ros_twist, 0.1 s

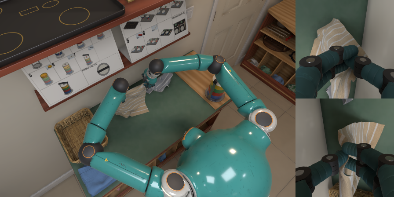R 572 1 276, 41 2 -91, -91 -4 -41, 0, tips 0 -5 144, 12 5 145, -12 4 147. L 567 194 278, 41 2 -91, 91 5 41, 0, tips 0 8 142, 12 9 142, -12 -1 145. Base. Camera -31 357 1148, 48 -29 -83, -55 -84 -3

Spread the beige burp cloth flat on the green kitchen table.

right_twist: {linear: {x: -0.086, y: -0.003, z: -0.052}, angular: {x: 0.00, y: 0.00, z: 0.00}}
right_gripper: {position: 0.000}
right_thumb: {thumb_x: 0.000, thumb_y: 0.000, thumb_z: 0.000}
right_index: {index_x: 0.000, index_y: 0.000, index_z: 0.000}
right_middle: {middle_x: 0.000, middle_y: 0.000, middle_z: 0.000}
left_twist: {linear: {x: -0.091, y: -0.009, z: -0.065}, angular: {x: 0.01, y: -0.03, z: 0.01}}
left_gripper: {position: 0.000}
left_thumb: {thumb_x: 0.000, thumb_y: 0.000, thumb_z: 0.000}
left_index: {index_x: 0.000, index_y: 0.000, index_z: 0.000}
left_middle: {middle_x: 0.000, middle_y: 0.000, middle_z: 0.000}
cmd_vel: {linear: {x: 0.000, y: 0.000}, angular: {z: 0.00}}
